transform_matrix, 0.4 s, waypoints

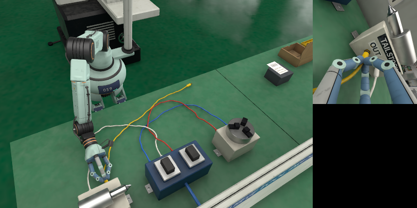R 664 -236 49, 96 3 -29, 17 -86 48, 2, tips 0 -11 146, 4 2 144, -9 6 147. Base. Camera 1093 -252 951, -58 34 -74, 48 88 3
matrix: 0.237 0.168 0.957 0.664 0.508 -0.861 0.025 -0.236 0.828 0.480 -0.290 0.049; gripper: 0.002; thumb: 0.000 -0.011 0.146; index: 0.004 0.002 0.144; middle: -0.009 0.006 0.147
base: 0.000 0.000 0.000

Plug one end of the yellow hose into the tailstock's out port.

matrix: 0.206 0.150 0.967 0.680 0.509 -0.860 0.025 -0.235 0.836 0.487 -0.254 0.051; gripper: 0.000; thumb: 0.000 -0.005 0.144; index: 0.000 0.000 0.142; middle: -0.001 0.000 0.142
